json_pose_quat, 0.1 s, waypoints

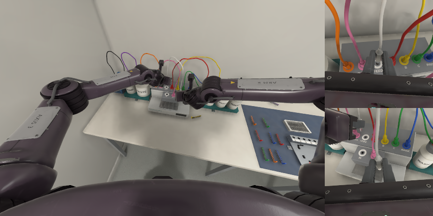R 591 -110 224, 79 12 -60, 15 -99 0, 14. L 740 -27 203, 73 -31 -61, -39 -92 0, 14. Base. Head 0 52. Camera 134 -2 672, 61 0 -79, 0 -100 0
{"right": {"position": [0.591, -0.110, 0.224], "rotation": [0.036, -0.893, -0.069, -0.443], "gripper": 0.014}, "left": {"position": [0.740, -0.027, 0.203], "rotation": [0.089, 0.878, -0.181, 0.434], "gripper": 0.014}, "base": [0.000, 0.000, 0.000], "head": [0.000, 0.907]}

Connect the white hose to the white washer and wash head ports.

{"right": {"position": [0.591, -0.106, 0.223], "rotation": [0.034, -0.893, -0.067, -0.443], "gripper": 0.008}, "left": {"position": [0.741, -0.033, 0.203], "rotation": [0.087, 0.878, -0.180, 0.435], "gripper": 0.007}, "base": [0.000, -0.001, 0.000], "head": [0.006, 0.906]}
